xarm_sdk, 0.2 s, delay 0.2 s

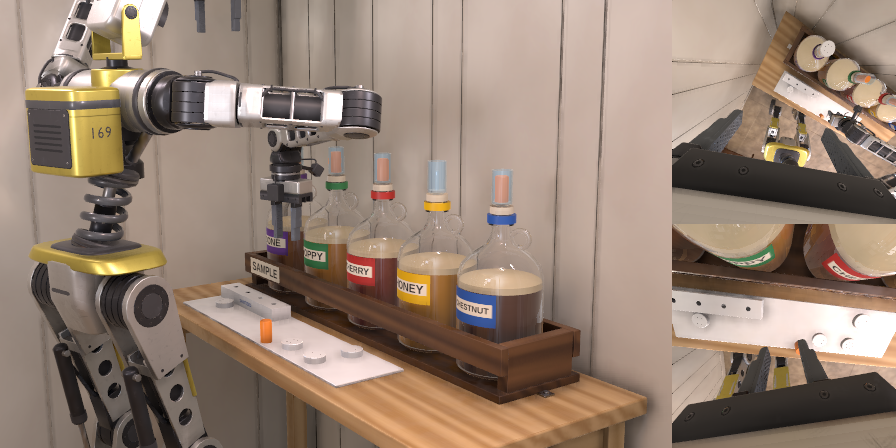R 326 -182 219, 0 1 -100, 4 -100 -1, 39. L 427 123 671, 0 0 -100, 0 -100 0, 110. Base. Camera -1051 -1481 589, 75 63 -18, 64 -77 -1
right.set_servo_cartesian([325.9, -181.9, 219.4, -179.7, 0.1, 2.3])
right.set_gripper_position(300)
left.set_servo_cartesian([427.4, 122.6, 670.7, -179.8, 0.2, 0.0])
left.set_gripper_position(850)
base.move(0.0, 0.0, 0.0)

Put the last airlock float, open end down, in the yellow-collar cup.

right.set_servo_cartesian([268.6, -196.6, 134.1, -179.8, 0.1, 1.0])
left.set_servo_cartesian([427.3, 122.6, 670.7, -179.8, 0.2, 0.0])
base.move(-0.2, 0.0, 0.0)
